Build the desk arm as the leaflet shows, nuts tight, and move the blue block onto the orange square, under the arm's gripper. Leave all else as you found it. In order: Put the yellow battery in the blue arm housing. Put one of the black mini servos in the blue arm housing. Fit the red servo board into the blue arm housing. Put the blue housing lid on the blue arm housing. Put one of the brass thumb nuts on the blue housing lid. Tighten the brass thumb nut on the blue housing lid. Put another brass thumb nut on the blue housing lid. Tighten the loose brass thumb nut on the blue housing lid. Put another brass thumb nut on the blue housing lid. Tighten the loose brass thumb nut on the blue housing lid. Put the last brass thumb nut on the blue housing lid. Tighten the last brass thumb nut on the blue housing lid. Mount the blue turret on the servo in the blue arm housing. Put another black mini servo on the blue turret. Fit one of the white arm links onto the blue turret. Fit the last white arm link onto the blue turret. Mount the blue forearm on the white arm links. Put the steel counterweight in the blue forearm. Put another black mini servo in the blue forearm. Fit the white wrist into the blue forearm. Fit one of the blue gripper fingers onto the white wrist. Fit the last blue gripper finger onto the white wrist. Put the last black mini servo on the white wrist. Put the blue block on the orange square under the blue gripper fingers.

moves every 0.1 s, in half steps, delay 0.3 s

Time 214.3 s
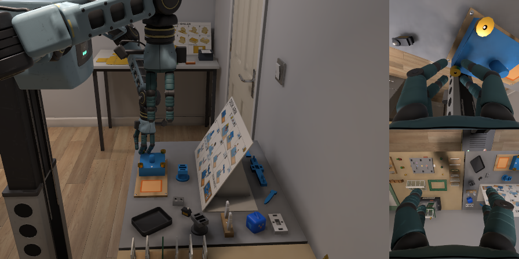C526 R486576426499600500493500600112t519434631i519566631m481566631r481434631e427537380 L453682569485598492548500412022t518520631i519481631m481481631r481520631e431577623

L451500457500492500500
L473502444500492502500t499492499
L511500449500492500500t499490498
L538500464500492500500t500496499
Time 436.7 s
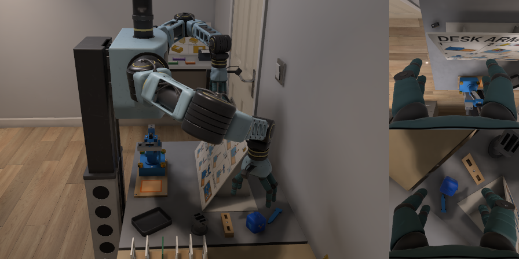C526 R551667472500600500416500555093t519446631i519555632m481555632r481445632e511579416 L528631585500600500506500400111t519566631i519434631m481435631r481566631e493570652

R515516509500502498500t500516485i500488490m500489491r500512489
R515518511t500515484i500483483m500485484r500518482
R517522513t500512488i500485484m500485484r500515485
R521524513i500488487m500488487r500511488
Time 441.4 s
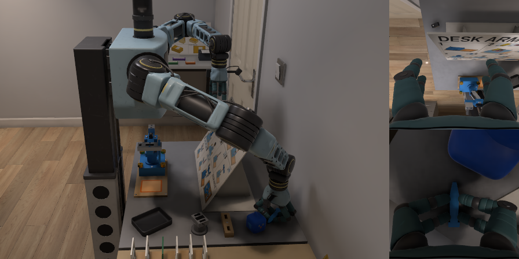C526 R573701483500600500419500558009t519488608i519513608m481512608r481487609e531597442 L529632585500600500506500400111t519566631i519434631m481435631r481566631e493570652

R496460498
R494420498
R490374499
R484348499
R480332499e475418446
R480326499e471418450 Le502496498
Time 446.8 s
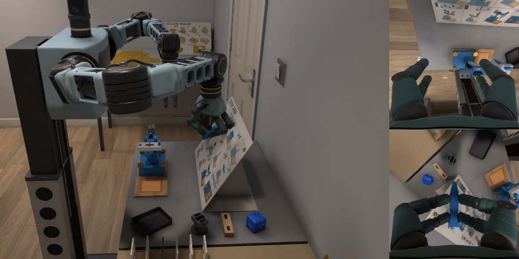C526 R515625485505599511411500545009t519488608i519513608m481512609r481487609e467568416 L482630573501599488511488401084t519550631i519449631m481449631r481550631e448569647

R450574587576414499500 L517488403460488493500t500489500i500512500m500512500r500488500
R456568581572420505500 L516488405460488491500t500488500i500512500m500512500r500488500
R468550560554442506500 L516488405460488491500t500488500i500512500m500512500r500488500
L514486405460488491500t500498499i500503499m500503499r500497499
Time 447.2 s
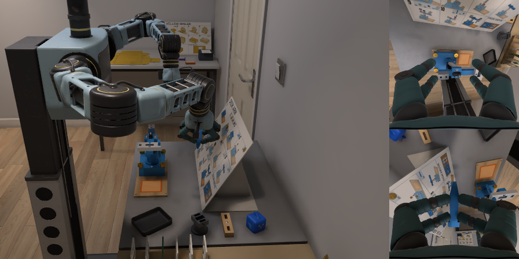C526 R507636499498588548400498499009t519488608i519513608m481512609r481487609e463578413 L485628558505595470516470406058t519537631i519462631m481463631r481537631e453569644

L514486405460488491500t500494498i500509498m500509498r500491498
L512486405462488491500t500498500i500502500m500502500r500498500
L512488409465488490500t500494499i500507499m500507499r500494499e538512469
L512488415467488490500t500499501i500502501m500501501r500499501e536512468
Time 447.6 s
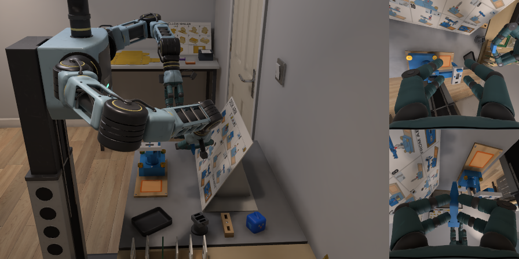C526 R502643508479573565405499470009t519488608i519513608m481512609r481487609e466584415 L488627545510589455520454414036t519526631i519473631m481473631r481526631e457570642

L511494425471490490500t500498499i500504499m500504499r500496499
L508498436476492492500t500501501i500499501m500499501r500501501
L507504452484496495500
L504510466490498497500i500499501
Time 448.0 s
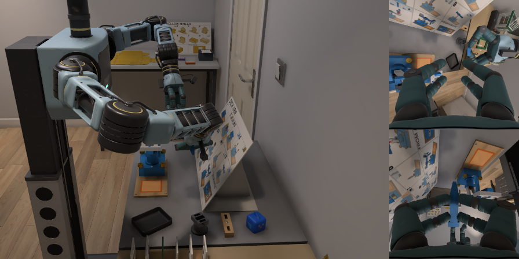C526 R502644509478571567405500468009t519488608i519513608m481512609r481487609e466585415 L491624529519577439523436426028t519522631i519478631m481478631r481522630e465573636

L506516476
L503518480
L503520482
L503518484
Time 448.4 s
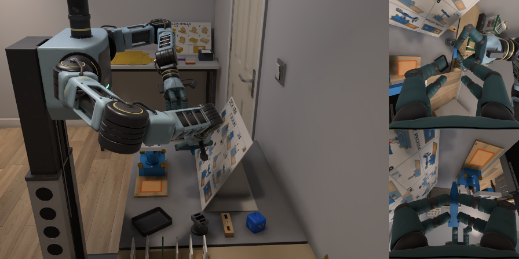C526 R502644509478571567405500468009t519488608i519513608m481512609r481487609e466585415 L492625521522572434523430432029t519523631i519477631m481477631r481522631e468575632

L501514488
hold
L498502498
Ri500496498m500495496r500506496
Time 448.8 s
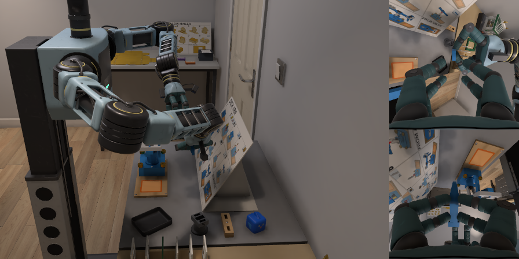C526 R502644509478571567405500468009t519488608i519513608m481512609r481487609e466585415 L493628518522571433523430433029t519523631i519478631m481477631r481523631e471577629

hold
hold
hold
hold
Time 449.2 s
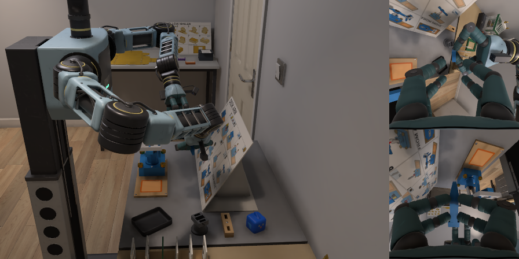C526 R502644509478571567405500468009t519488608i519513608m481512608r481487609e466585415 L493629517522571433523429433029t519523631i519478631m481477631r481523631e471578629

hold
L498500504
hold
hold
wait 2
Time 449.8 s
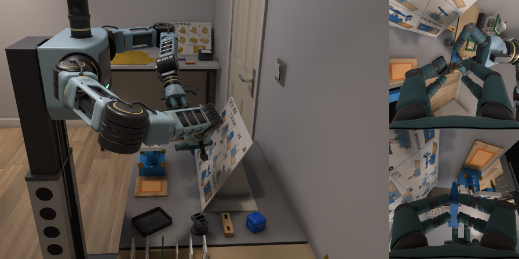C526 R502644509478571567405500468009t519488608i519513609m481512608r481487608e466585415 L494629517522571433523429433029t519523631i519478631m481477631r481523631e471578629

L505508490500502502500t500494500i500506500m500506500r500495500
L511518481498504502500
L514524475t500494500i500506500m500506500r500495500
L510524475498502502500t500494500i500506500m500506500r500495500
Lt500494500i500506500m500506500r500495500
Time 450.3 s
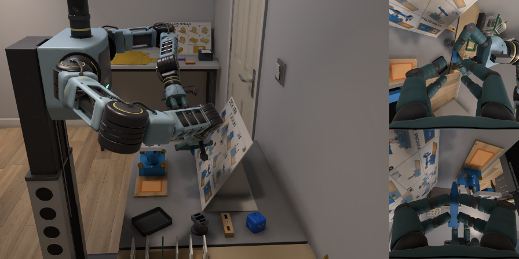C526 R502644509478571567405500468009t519488608i519513609m481512608r481487608e466585415 L494630516521571433523430433021t519519631i519481631m481481631r481520631e472578628

L501508492t500494500i500506500m500506500r500495500
Lt500494500i500506500m500506500r500495500
Lt500494500i500506500m500506500r500495500
Lt500499500i500501500m500506500r500495500
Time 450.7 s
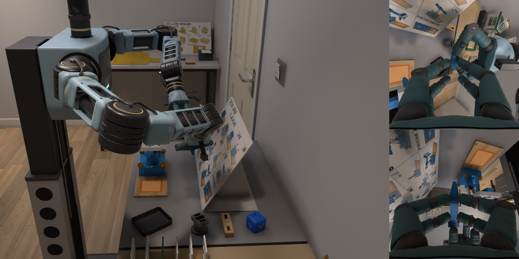C526 R502644509478571567405500468009t519488608i519513609m481512608r481487608e466585415 L496633513520571432523429433009t519513631i519487631m481486631r481515631e473580625

Lt500500499i500500499m500505500r500495500
Lr500495500
Lt500494498i500509497m500506498r500495498
Lt500486494i500521490m500517490r500484491
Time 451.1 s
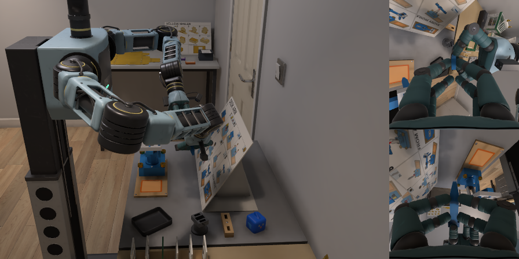C526 R502644509478571567405500468009t519488608i519513609m481512608r481487608e466585415 L496633513520571432523429433006t519510632i519488632m481494631r481509631e474580625

Lt500479490i500530483m500527482r500474483
Lt500478488i500533480m500529480r500472481
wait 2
Rt500501500i500498499m500498499r500503499
Rt500501500i500501500m500499500r500500501
Rt500498500i500502500m500502500r500498500
Rt500496500i500504500m500504500r500496500
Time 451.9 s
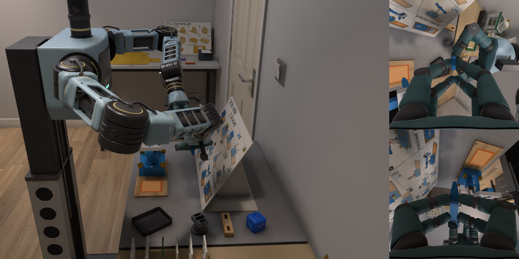C526 R502644509478571567405500468009t519488609i519513609m481512608r481487608e466585415 L496633513520571432523429433001t519508631i519490631m481496631r481506630e474581625

Rt500489500i500510500m500511500r500490500
Rt500488500i500510500m500512500r500488500
Rt500492500m500509500r500492500
Ri500503500m500504500
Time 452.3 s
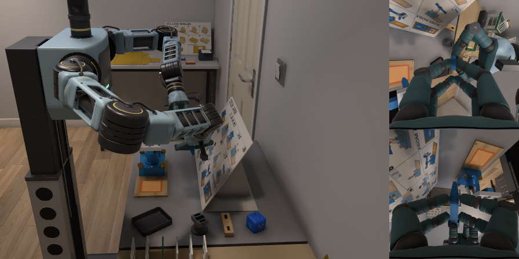C526 R502644509478571567405500468019t519483609i519518609m481517609r481482609e466585415 L496633513520571432523429433001t519508631i519490631m481496631r481506630e474581625

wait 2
Rm500500501
hold
R500492494
R503478482
R508466468 L480494503510486505500e509486487
R511458463 L454484505523460512500e523476463
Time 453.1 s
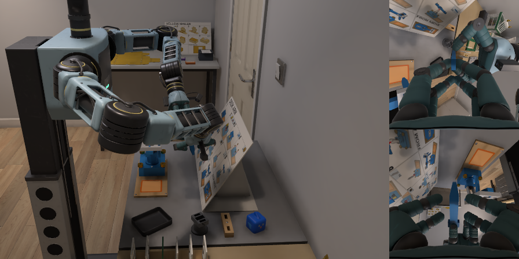C526 R502644509478571567405500468033t519475609i519525609m481525609r481475609e466585415 L496633513520571432523429433001t519508631i519490631m481496631r481506630e474581625

R509462458492484495500 L425474507537434521500e539456432
R505474458477458488500 L407466510544414529500
R501488460463430481500 L399464513546406537500
R499496460456414473500 L397464515543402543500
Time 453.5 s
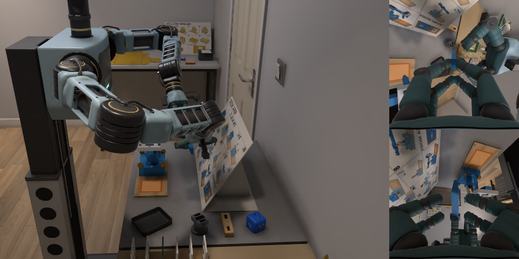C526 R503639504478571567405500468033t519475609i519525609m481525610r481475609e464582413 L492632514523576439532435432001t519508631i519490631m481496631r481506630e476578621

R499502460454406465500e555466548 L397466517539400551500e528460380
R495502460457402457500 L394470519532400554500e519476401
R493502459463402451500 L397486517524400560500
R491502457468400446500 L407512518516402561500
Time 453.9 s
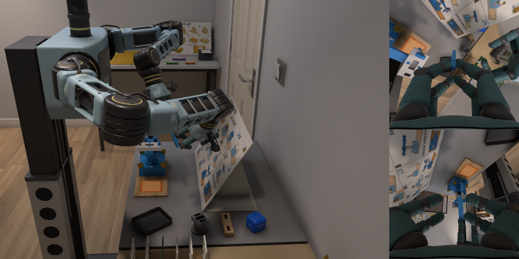C526 R503637498468581549418501443033t519475609i519525609m481525610r481475609e469580417 L480628515529590467569456442001t519508631i519490631m481496631r481506630e482572608

R491504457476402444500 L429526513510418553500
R491504455484400441500 L455524509506446536500
R490502463489416451500
R492500477494444468500
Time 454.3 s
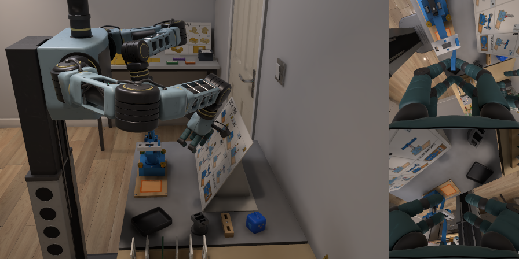C526 R503638490473595515457502410033t519475609i519525609m481525610r481475609e473575421 L464625519511599492598488484001t519507631i519490632m481496631r481506630e484570595

hold
hold
L500500504
hold
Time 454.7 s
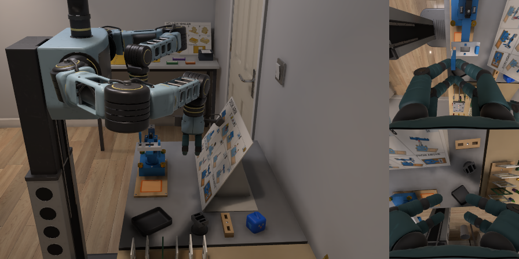C526 R502639483499600500505500400033t519475609i519525609m481525610r481475609e468574416 L459629519497600495600503508001t519507631i519490632m481496631r481506630e485574594

hold
hold
L496500502
L498504504
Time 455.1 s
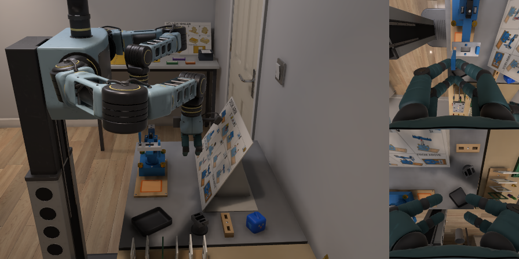C526 R502639483500600500507500400033t519475609i519525609m481525610r481475609e468574416 L459629520497600495600504508001t519507631i519490632m481496631r481506630e485574595

L498510506500500502500
R498500502 L498512506
L498514504
L498514502
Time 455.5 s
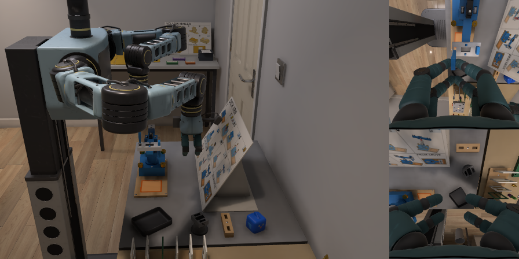C526 R502639483500600500507500400033t519475609i519525609m481525610r481475609e468574416 L459629520497600495600504508001t519507631i519490632m481496631r481506630e485574594

L498516502
L496516502
R498498502 L496516502
L498516502
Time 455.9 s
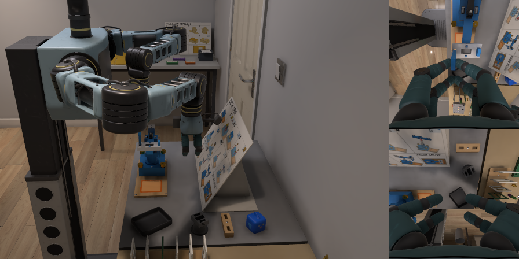C526 R502639483500600500507500400033t519475609i519525609m481525610r481475609e468574416 L459632520496600496600505508001t519507631i519490632m481496631r481506630e485576595

L498516502
L498514500
L498514500
L498512502
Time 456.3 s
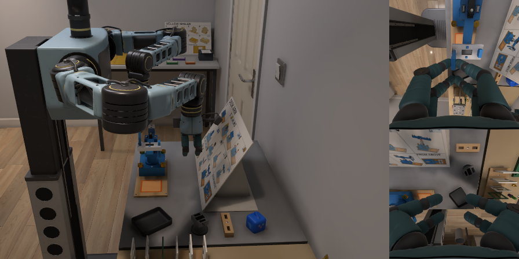C526 R502639483500600500507500400033t519475609i519525609m481525610r481475609e468574416 L459634520496600495600505508001t519507631i519490632m481496631r481506630e485577595

hold
hold
hold
hold
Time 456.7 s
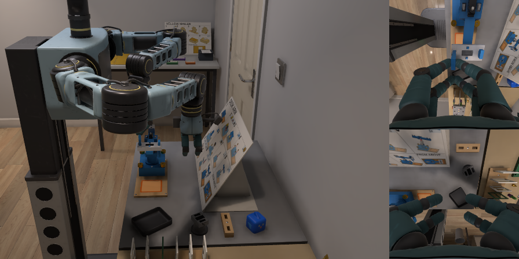C526 R502639483500600500507500400033t519475609i519525609m481525610r481475609e468574416 L459636520496600496600505508001t519507631i519490632m481496631r481506630e485578595

L498518500
L498536500
L498554500
L498560500t500480490i500533479
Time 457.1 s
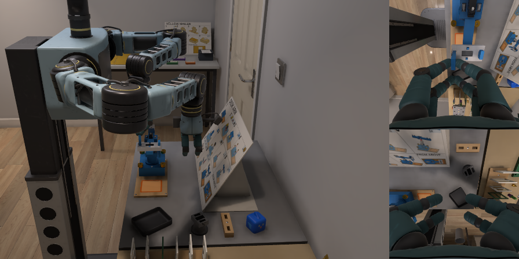C526 R502639483500600500507500400033t519475609i519525609m481525610r481475609e468574416 L459637520496600495600505508001t519507631i519490632m481496631r481506630e485578595

L498554500
L496544500
L496534500
L498524500
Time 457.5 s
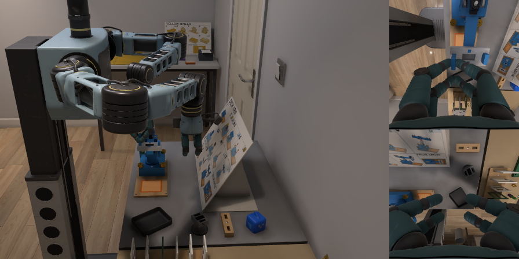C526 R502639483500600500507500400033t519475609i519525609m481525610r481475609e468574416 L459645519496600496600505508001t519507631i519490632m481496631r481506630e485582594

L498516502
L498508502
hold
hold
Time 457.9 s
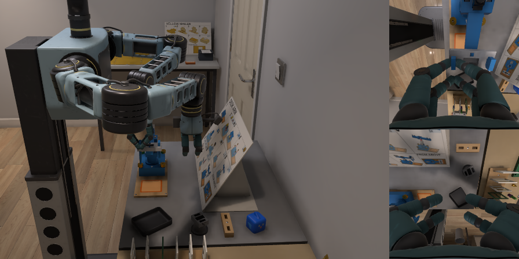C526 R502639483500600500507500400033t519475609i519525609m481525610r481475609e468574416 L459650519496600496600505508001t519507631i519490632m481496631r481506630e485584593

hold
Lt500490495i500518491m500515491r500485492
Lt501500500i500499500m500501500r500501500
Lt500502500i500498500m500498500r500502500
Lt500504500i500496500m500496500r500504500
Lt500508500i500494499m500490500r500506500
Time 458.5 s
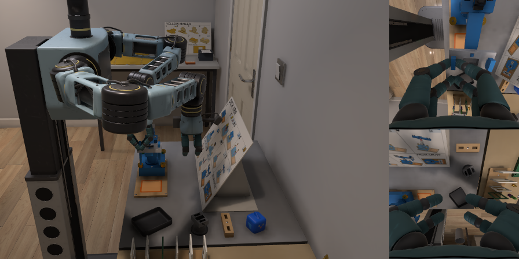C526 R502639483500600500507500400033t519475609i519525609m481525610r481475609e468574416 L459651519496600495600505508003t519508631i519489632m481495631r481507630e485584593

Lt500508500i500494499r500506500
Lt500505500i500498499m500493500r500505500
hold
Li500502500m500498500r500502500
